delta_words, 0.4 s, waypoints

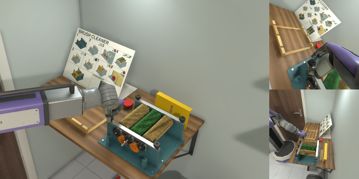R -68 819 918, 0 100 0, 13 0 99, 33, tips 15 24 121, 23 72 122, 6 72 122, -8 31 77, -18 32 69. Base. Camera 955, 3 59 81, 100 -5 0

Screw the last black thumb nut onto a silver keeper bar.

R left 1 tipaway 0 close 18t500511500i501491500m500490500r499500501l500500501 B500500500
